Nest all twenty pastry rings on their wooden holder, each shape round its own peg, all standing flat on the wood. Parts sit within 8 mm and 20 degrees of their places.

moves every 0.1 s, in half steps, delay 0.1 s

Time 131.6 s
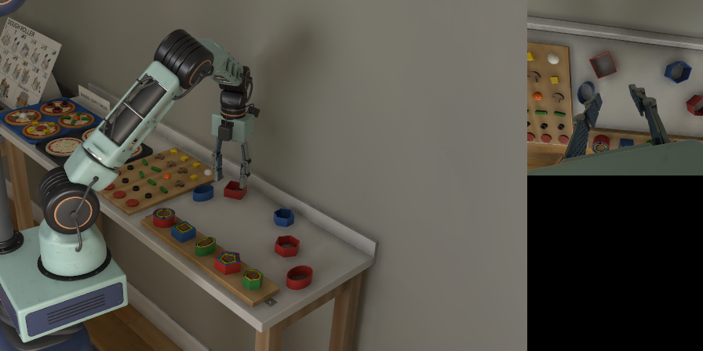C529 R490720646499600499591500459062e468614570

R509526551502488498500
R506518525502492498500
hold
R502500500502500500500
hold
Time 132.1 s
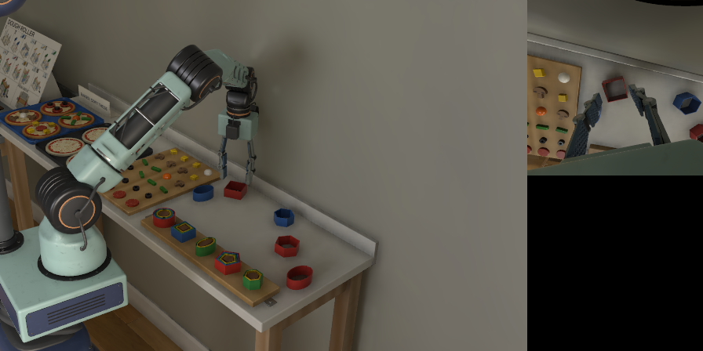C529 R493726659500600499595500468062e471624581

R500500500
R498508500
R500520500500502500500
R500530500
R500534500
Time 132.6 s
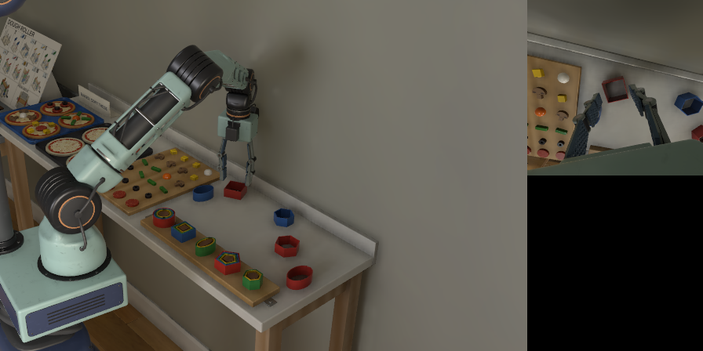C529 R493728659500600500595500467062e471625581

R498530500
R498522500
R500514500
hold
R500502500
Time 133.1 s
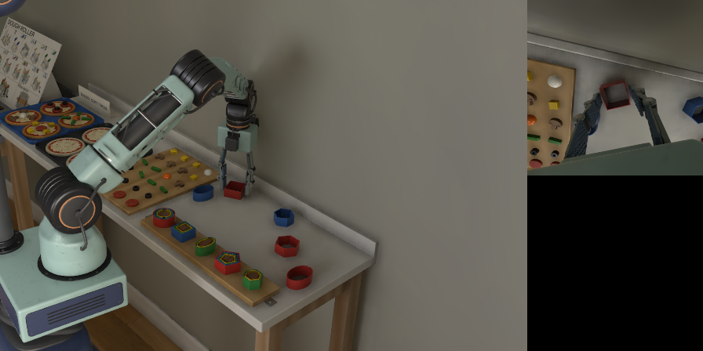C529 R493735659500600500594500467062e472627582

R500500500502500500484
Re507502495
R500500500500500500500
R500500500
hold
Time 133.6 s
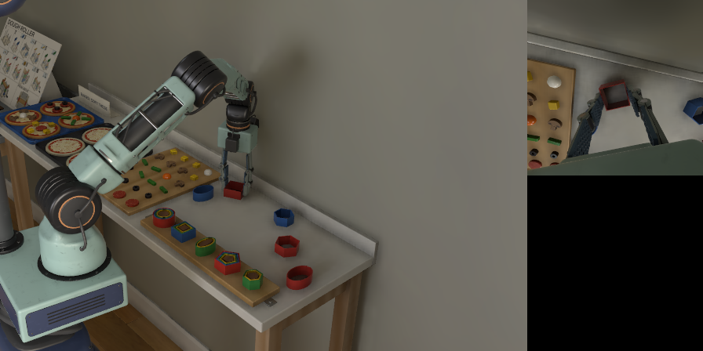C529 R493735659500600500594500467050e473627582

R500500500500500500494
hold
hold
R500478500
R498454498
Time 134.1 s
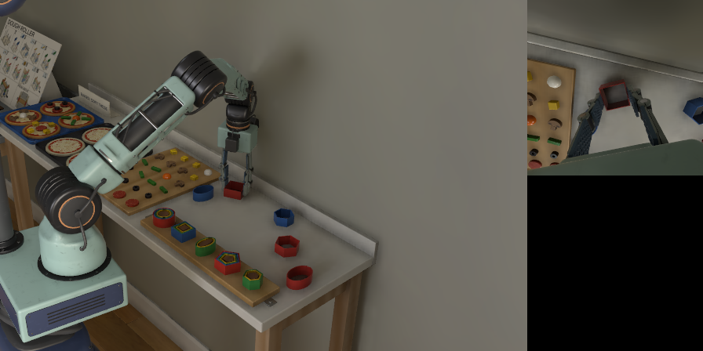C529 R493735659500600500594500467050e473627582

R493448485500506500500
R487454471500512500500
R475460448500514500500
R462464426498516500500
R457472416498518500500
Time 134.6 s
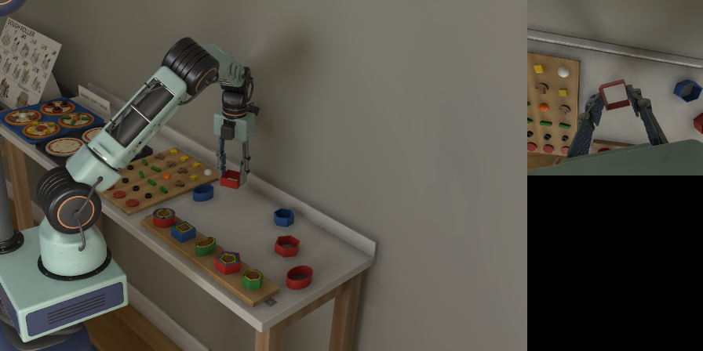C529 R490723652500600501592500460050e468617574

R457478416498518502500e463444438
R458488414498518502500
R458494414498518502500
R458498414498518502500
R459500416498518502500
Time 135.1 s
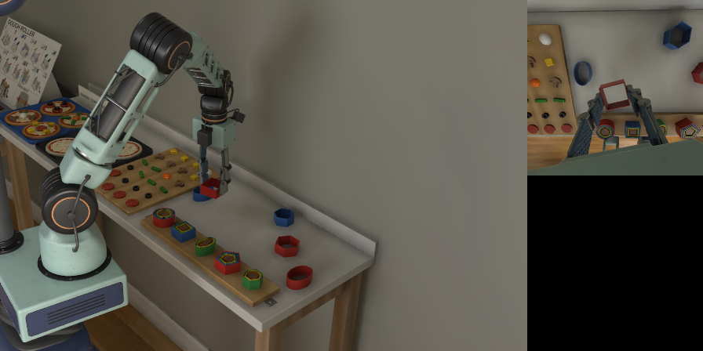C529 R478718629501600501584500445050e456600558

R459500416498518502500
R458502414498518502500
R459510418498516502500
R464520427498516502500
R475522448498514500500
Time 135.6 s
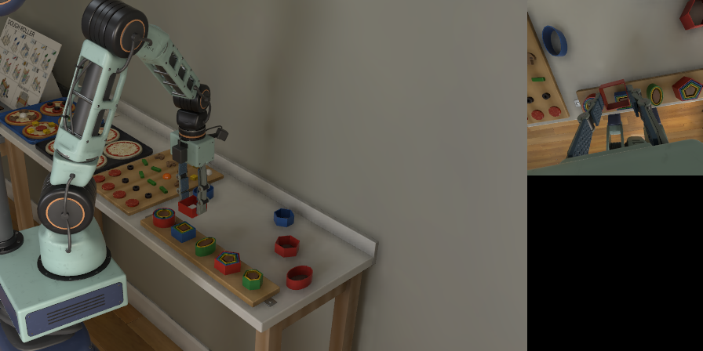C529 R467718606500600500573500432050e437590547

R487518471500510500500
R495510488500506502500
hold
hold
hold
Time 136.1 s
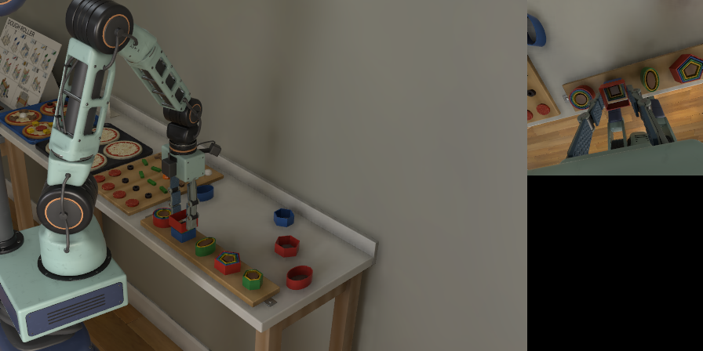C529 R463722598500600500567501426050e432589545

R498504502
R498508504498500498500
R500516502
R500522502500500500500
R500524500
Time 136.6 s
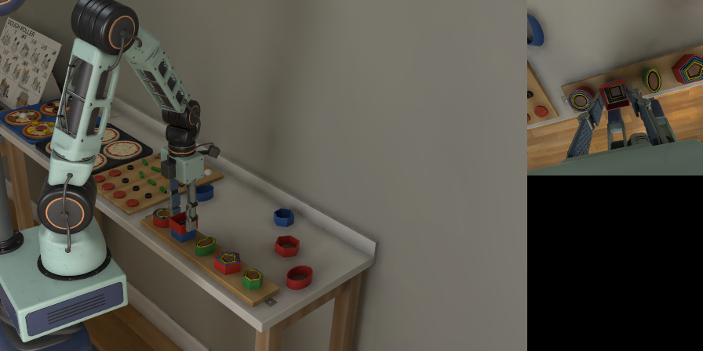C529 R463725598500600499567499426050e434590546

R500526500
R500522500
R500516500
hold
hold
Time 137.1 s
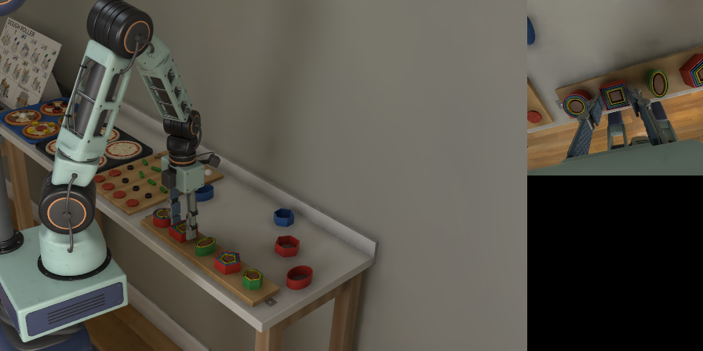C529 R462730598500600500567500426050e440592548

hold
R500500500500500500510
R500500500500500500506
hold
hold
R502496500
